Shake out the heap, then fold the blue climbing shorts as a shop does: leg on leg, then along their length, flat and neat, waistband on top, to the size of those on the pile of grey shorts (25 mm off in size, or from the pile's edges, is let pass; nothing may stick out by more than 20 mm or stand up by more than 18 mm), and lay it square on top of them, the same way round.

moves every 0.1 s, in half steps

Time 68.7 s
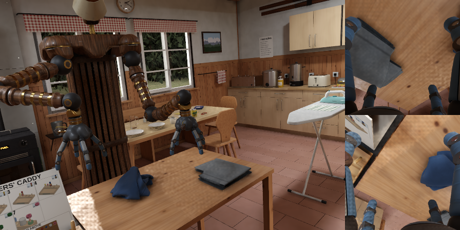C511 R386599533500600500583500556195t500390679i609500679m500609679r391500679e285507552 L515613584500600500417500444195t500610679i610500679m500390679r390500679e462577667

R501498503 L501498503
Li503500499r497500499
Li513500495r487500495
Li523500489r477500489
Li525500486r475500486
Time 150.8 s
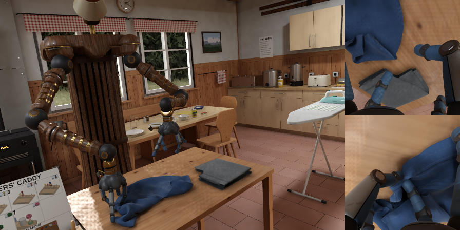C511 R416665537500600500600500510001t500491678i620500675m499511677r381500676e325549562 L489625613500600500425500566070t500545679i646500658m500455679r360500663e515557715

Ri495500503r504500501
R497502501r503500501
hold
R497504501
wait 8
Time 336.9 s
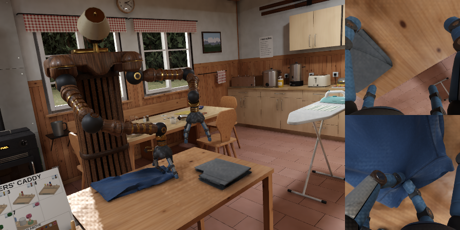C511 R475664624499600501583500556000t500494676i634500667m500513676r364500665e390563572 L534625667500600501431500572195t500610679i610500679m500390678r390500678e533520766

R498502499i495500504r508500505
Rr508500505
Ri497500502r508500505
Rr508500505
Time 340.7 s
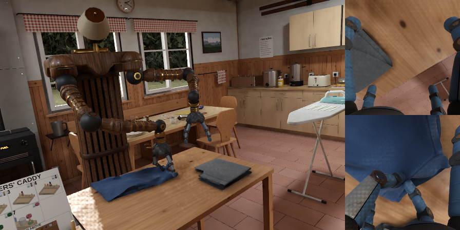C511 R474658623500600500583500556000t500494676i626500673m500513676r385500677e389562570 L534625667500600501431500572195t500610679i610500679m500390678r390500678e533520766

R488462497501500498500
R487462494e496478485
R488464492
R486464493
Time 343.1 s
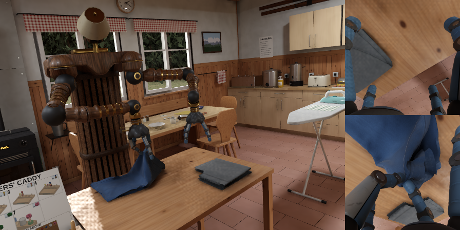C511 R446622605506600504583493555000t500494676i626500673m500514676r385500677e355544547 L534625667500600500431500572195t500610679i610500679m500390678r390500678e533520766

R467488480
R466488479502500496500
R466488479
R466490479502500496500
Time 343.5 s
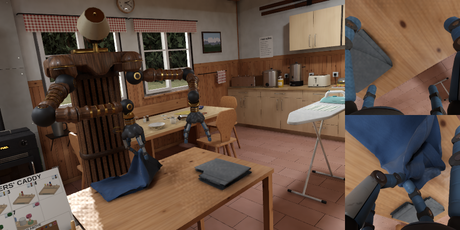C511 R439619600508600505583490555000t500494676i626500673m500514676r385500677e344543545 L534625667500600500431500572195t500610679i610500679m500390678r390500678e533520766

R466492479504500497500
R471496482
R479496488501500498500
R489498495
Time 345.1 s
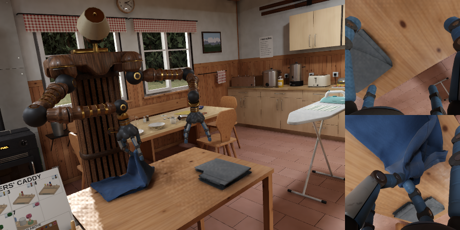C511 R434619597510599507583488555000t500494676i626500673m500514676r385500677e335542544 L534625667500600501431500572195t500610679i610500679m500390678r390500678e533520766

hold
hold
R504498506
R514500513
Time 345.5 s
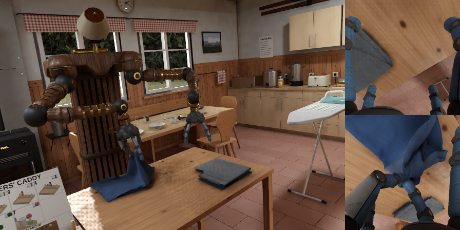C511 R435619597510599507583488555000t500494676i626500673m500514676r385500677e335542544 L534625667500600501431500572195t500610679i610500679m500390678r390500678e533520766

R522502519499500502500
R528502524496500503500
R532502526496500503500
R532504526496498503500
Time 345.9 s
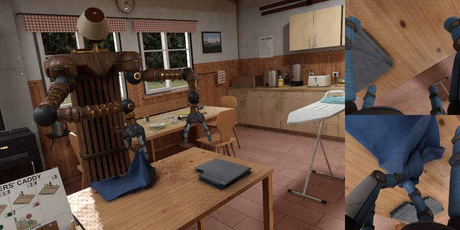C511 R442620603508600505583491555000t500494676i626500673m500514676r385500677e346543545 L534625667500600501431500572195t500610679i610500679m500390678r390500678e533520766

R528506524496500503500
R529508523498500504500
R529508523499500502500e551502513
R529508523497500501500e551498513
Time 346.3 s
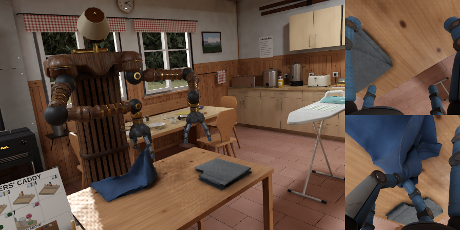C511 R449622608505600504583494555000t500494676i626500673m500514676r385500677e357544547 L534625667500600501431500572195t500610679i610500679m500390678r390500678e533520766

R529510523497500501500
R529512523499500502500
R529514523499500502500
R527518522497500501500
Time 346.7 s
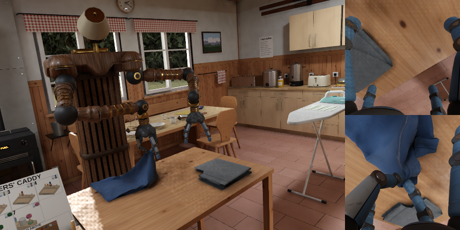C511 R456625612503600502583496555000t500494676i626500673m500514676r385500677e367545551 L534625667500600501431500572195t500610679i610500679m500390678r390500678e533520766

R527520522497500501500
R527522522
R526522519499500502500
R525522518e541504522
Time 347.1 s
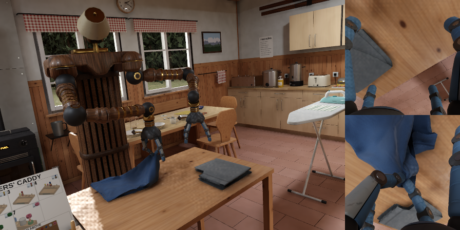C511 R463630617501600501583499555000t500494676i626500673m500514676r385500677e376548556 L534625667500600501431500572195t500610679i610500679m500390678r390500678e533520766

R524522520497500501500
R523522517
R523524511
R526526506
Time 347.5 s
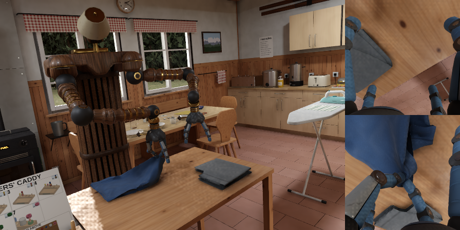C511 R469636620500600500583500555000t500494676i626500673m500514676r385500677e383550560 L534625667500600501431500572195t500610679i610500679m500390678r390500678e533520766

R528526502
R529526498
R529526494
R527528490
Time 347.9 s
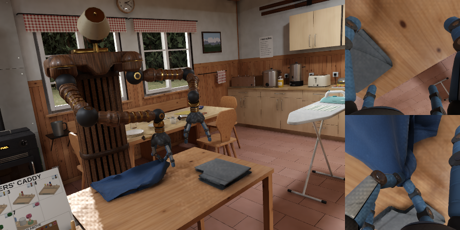C511 R476642619500600500583500555000t500494676i626500673m500513676r385500677e388553564 L534625667500600501431500572195t500610679i610500679m500390678r390500678e533520766

R522526486
R520526485
R519526483e516504512
R518526480
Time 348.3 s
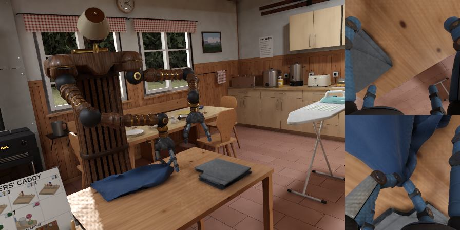C511 R481649615500600500583500555000t500494676i626500673m500513676r385500677e391555567 L534625667500600501431500572195t500610679i610500679m500390678r390500678e533520766

R519524478
R519524478
R518524475
R517522473
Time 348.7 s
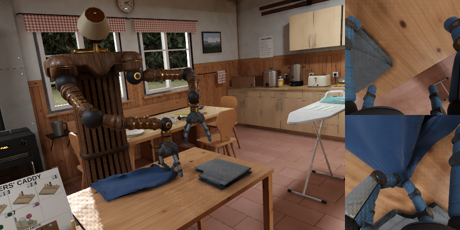C511 R486655610500600500583500556000t500494676i626500673m500513676r385500677e393557569 L534625667500600501431500572195t500610679i610500679m500390678r390500678e533520766

R516520472
R516518472
R513514477
R508508484
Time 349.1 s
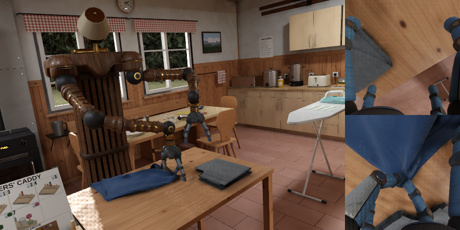C511 R490659604500600500583500555000t500494676i626500673m500513676r385500677e394558571 L534625667500600501431500572195t500610679i610500679m500390678r390500678e533520766

R503504493
hold
R497498501500500500500
Re508492502
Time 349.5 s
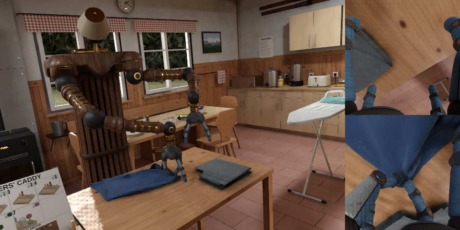C511 R490659603500600500583500556000t500494676i626500673m500513676r385500677e394559572 L534625667500600501431500572195t500610679i610500679m500390678r390500678e533520766

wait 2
Ri503500498
Rt500519485i505500496m500470477r495500498
Rt500497496i513500491m500492492r482500491
Rt500476502m500515502r480500489
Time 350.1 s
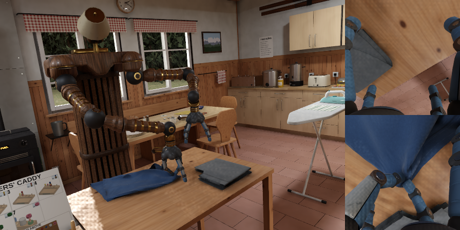C511 R490659603500600500583500556000t500493676i628500672m500513675r379500675e395557571 L534625667500600501431500572195t500610679i610500679m500390678r390500678e533520766

Rt500477502i519500485m500522504r480500487
Rt500472505i513500489m500526507r486500490
Rt500487502m500514503r488500490
Rt500495501m500505501
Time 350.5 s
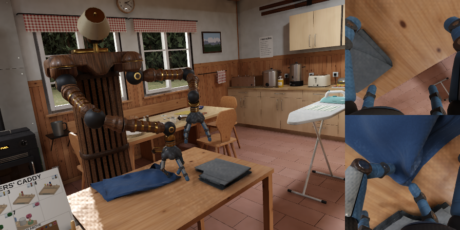C511 R490659603500600500583500556051t500464679i642500661m500535679r358500661e395557571 L534625667500600501431500572195t500610679i610500679m500390678r390500678e533520766

Ri505500496
hold
Rm500499500
Ri501500499
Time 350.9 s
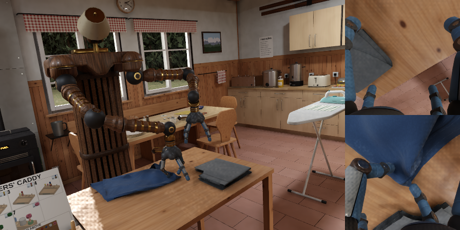C511 R490659603500600500583500556051t500465679i646500657m500535679r354500657e395557571 L534625667500600501431500572195t500610679i610500679m500390678r390500678e533520766

hold
hold
R497484501
R497468501
R496454498
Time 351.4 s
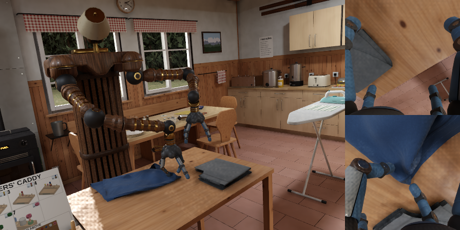C511 R490656603500600500583500555050t500465679i646500657m500535679r354500657e394556570 L534625667500600501431500572195t500610679i610500679m500390678r390500678e533520766

R497446501
R494448504
R488454506
R474458512e493478486
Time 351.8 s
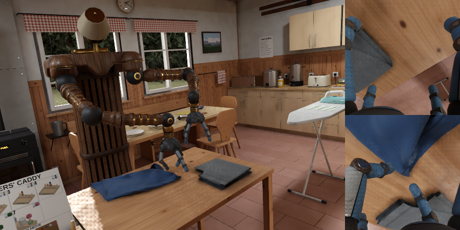C511 R489645604501600500583499556050t500465679i646500657m500535679r354500657e393552567 L534625667500600501431500572195t500610679i610500679m500390678r390500678e533520766

R459462521
R450468525
R445474527499500502500
R445480527
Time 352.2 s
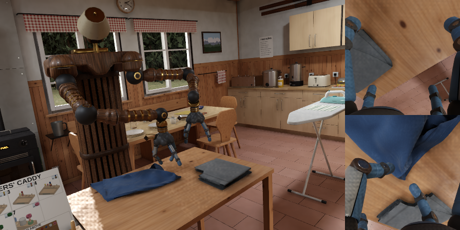C511 R479638609501600500583500556050t500465679i646500657m500535679r354500657e387549562 L534625667500600501431500572195t500610679i610500679m500390678r390500678e533520766

R448486526e480498486
R450490525e480498486
R450490525e481500489
R450492525
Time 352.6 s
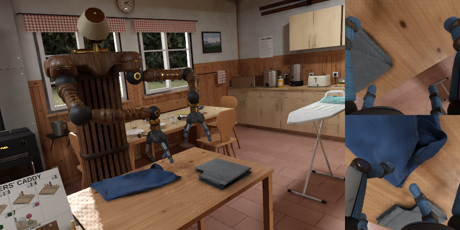C511 R468636614500600499583500555050t500465679i646500657m500535679r354500657e381549558 L534625667500600500431500572195t500610679i610500679m500390678r390500678e533520766

R448494526
R447496528
R448496526
R457496521
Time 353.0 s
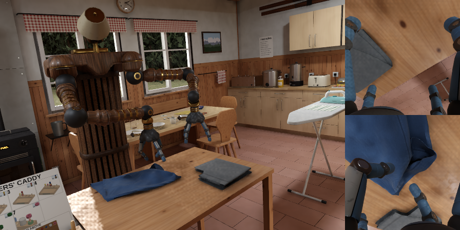C511 R457635620500600500583500556050t500465679i646500657m500535679r354500657e376551556 L534625667500600500431500572195t500610679i610500679m500390678r390500678e533520766

R468498516e491498496
R482498509
hold
hold
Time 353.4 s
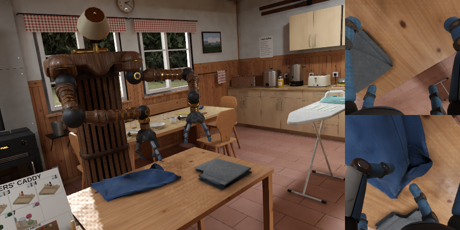C511 R453634622500600500583500555050t500465679i646500657m500535679r354500657e374550556 L534625667500600501431500572195t500610679i610500679m500390678r390500678e533520766

hold
R499500506500504500500t500498500m500503500
R501504512500508500500t500492500m500508500
R503506517500510500500t500487500m500514500
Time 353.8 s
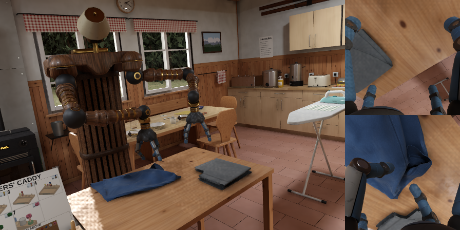C511 R454635623500600500585500553054t500463679i646500657m500537679r354500657e375551556 L534625667500600501431500572195t500610679i610500679m500390678r390500678e533520766

R506508520500514500500t500487500m500513500
R505510522501518498500t500492500
R505512522499518497500
R506512520498516499500
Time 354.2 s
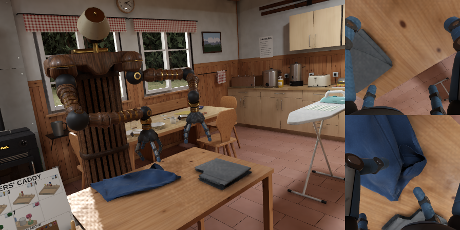C511 R455637628500600500591500542079t500450679i646500657m500549679r354500657e378555559 L534625667500600501431500572195t500610679i610500679m500390678r390500678e533520766

R506512520500516500500
R506514520500516500500
R504514520501516498500
R502516519501516498500
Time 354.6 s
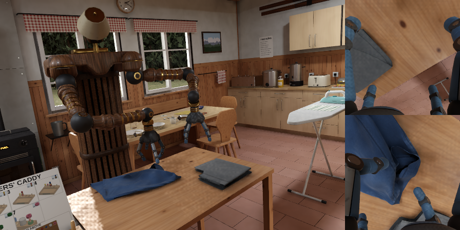C511 R457641632500600500595500530080t500450679i646500657m500550679r354500657e380560563 L534625667500600501431500572195t500610679i610500679m500390678r390500678e533520766

R503516517500516500500
R503516517500516500500e513514515
R502518519500516500500e511514514
R502518519500516500500e508518515
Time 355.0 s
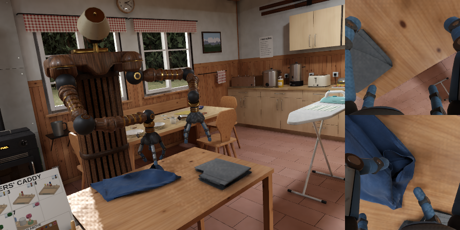C511 R458645636500600500598500518080t500450679i646500657m500550679r354500657e382564566 L534625667500600501431500572195t500610679i610500679m500390678r390500678e533520766

R501518516501516498500e506518516
R502518514499514497500
R501520516498512499500
R500524518500510500500
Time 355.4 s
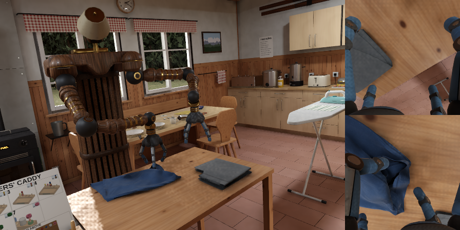C511 R459649640500600500600500507080t500450679i646500657m500550679r354500657e383568570 L534625667500600501431500572195t500610679i610500679m500390678r390500678e533520766

R501526516501510498500
R501526512501510498500
R498524508500510500500
R498526504500506500500
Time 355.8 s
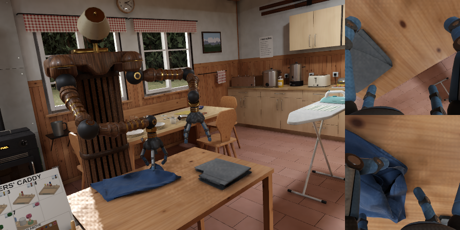C511 R460655642500600500600500499080t500450679i646500657m500550679r354500657e383572573 L534625667500600501431500572195t500610679i610500679m500390678r390500678e533520766

R497526501
R497528501
R497528501e502506505
R497522501
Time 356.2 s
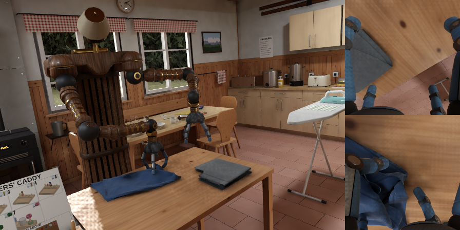C511 R460662643500600500600500498080t500450679i646500657m500550679r354500657e383575574 L534625667500600501431500572195t500610679i610500679m500390678r390500678e533520766

R497514501
R497506501
hold
hold
Rt500504500m500496500
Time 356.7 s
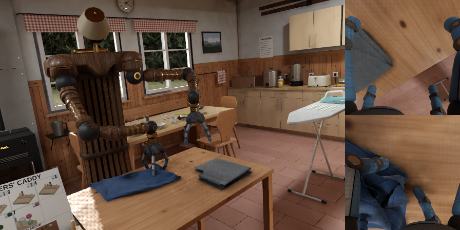C511 R460664643500600500600500498080t500450679i646500657m500550679r354500657e383575575 L534625667500600501431500572195t500610679i610500679m500390678r390500678e533520766

Rt500505500m500495500
Rt500505500m500495500
Rt500505500m500495500
Rt500505500m500495500
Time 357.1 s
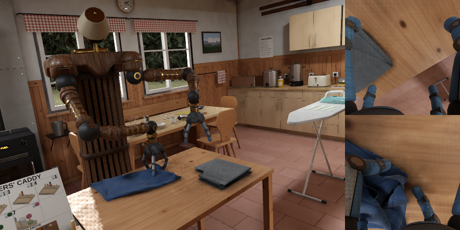C511 R460664643500600500600500498069t500456679i646500657m500545679r354500657e383575575 L534625667500600501431500572195t500610679i610500679m500390678r390500678e533520766

Rt500505500m500495500
Rt500505500m500495500
Rt500505500m500495500
Rt500505500m500495500
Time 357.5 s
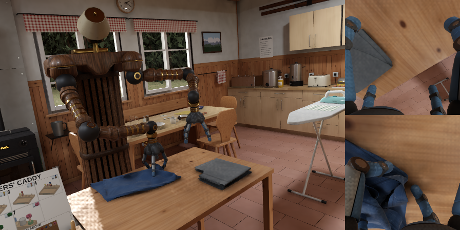C511 R460664643500600500600500498057t500462679i646500657m500539679r354500657e383575575 L534625667500600501431500572195t500610679i610500679m500390678r390500678e533520766

Rt500505500m500495500
Rt500505500m500495500
Rt500505500m500495500
Rt500505500m500495500
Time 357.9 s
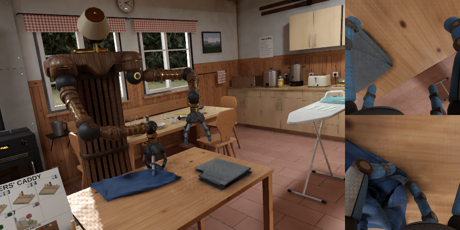C511 R460664643500600500600500498046t500468679i646500657m500533679r354500657e383575575 L534625667500600501431500572195t500610679i610500679m500390678r390500678e533520766

Rt500505500m500495500
Rt500505500m500495500
Rt500506500m500494500
Rt500506500m500494500
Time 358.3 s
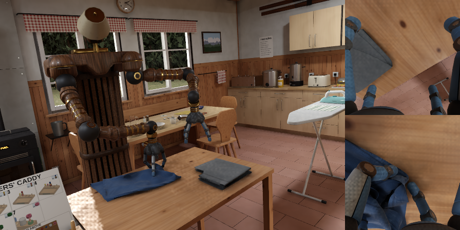C511 R460664643500600500600500498034t500474679i646500657m500528679r354500657e383575575 L534625667500600501431500572195t500610679i610500679m500390678r390500678e533520766

Rt500506500m500494500
Rt500506500m500494500
Rt500506500m500494500
Rt500506499m500494499
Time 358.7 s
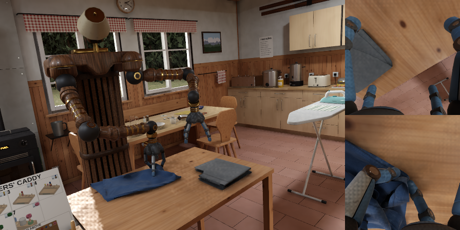C511 R460664643500600500600500498020t500481680i646500657m500521680r354500657e383575575 L534625667500600501431500572195t500610679i610500679m500390678r390500678e533520766

Rt500506499m500493499
Rt500506499m500494499
Rt500505500m500495500
Rt500505500m500495500
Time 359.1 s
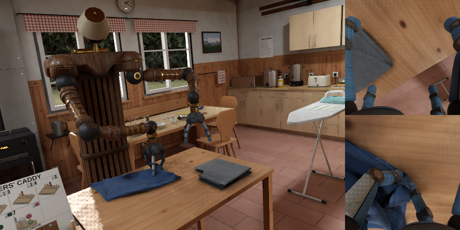C511 R460664643500600500600500498007t500488679i646500657m500515679r354500657e383575575 L534625667500600501431500572195t500610679i610500679m500390678r390500678e533520766

Rt500505500m500495500
Rt500506500m500494500
Rt500506499m500493499
Rt500507500m500491500
